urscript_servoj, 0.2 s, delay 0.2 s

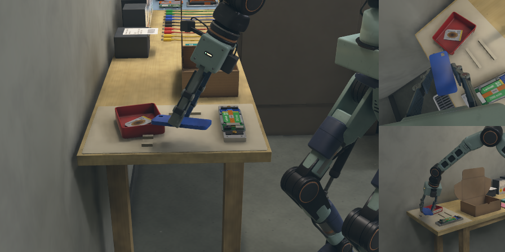R joints -26 43 -26 89 5 30 -125, 689 26 74, 40 -20 -89, -72 -67 -18, 58. Torso joints 290. Camera 1170 873 524, -45 -77 -44, -86 51 -1
servoj([-0.4606, 0.7475, -0.4617, 1.5469, 0.0865, 0.5149, -2.1790])
rq_move(148)
set_torso([0.290])

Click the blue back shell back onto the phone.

servoj([-0.4799, 0.6729, -0.5480, 1.6034, 0.3597, 0.5805, -1.7452])
rq_move(166)
